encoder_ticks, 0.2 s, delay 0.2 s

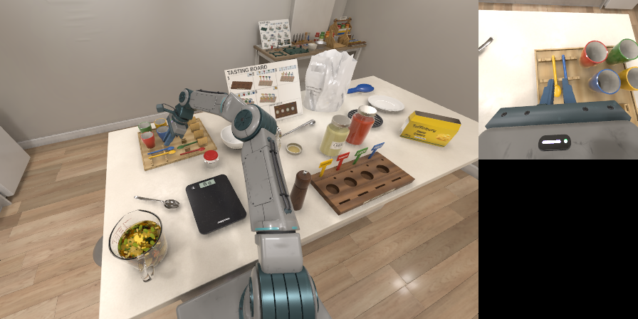R joints 22 63 50 58 -10 59 -85, 758 122 86, 13 58 -81, 99 -2 15, 16. Torso joints 537. Base. Head -24 44. Camera -1 117 642, 66 -29 -69, -41 -91 0
2296,2765,2618,2713,1936,2717,1081,16,537,0,0,2048,1775,2548

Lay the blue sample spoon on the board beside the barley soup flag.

2186,2847,2596,2556,1917,2755,1077,16,537,0,0,2048,1776,2548
